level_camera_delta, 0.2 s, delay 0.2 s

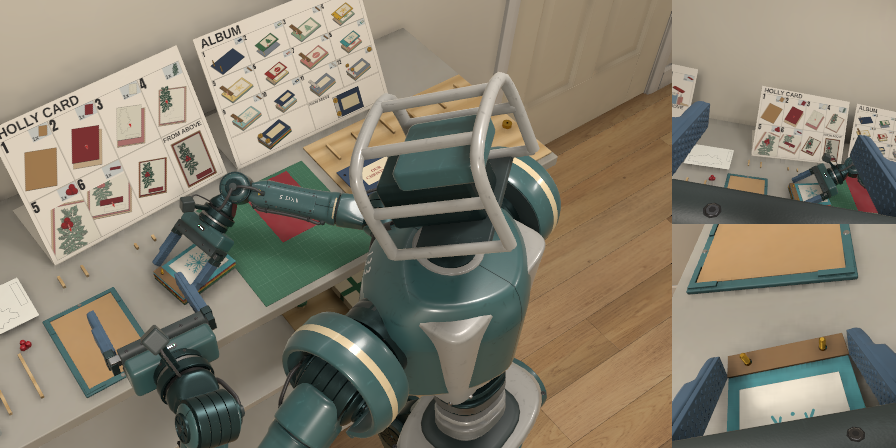R -301 1431 1120, -58 56 -59, -72 0 70, 94. L -244 961 706, -51 7 85, 86 -1 52, 110. Base. Camera 2287, 1 75 66, 100 -1 0

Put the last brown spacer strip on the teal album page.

R500503500500501500510 B500500500
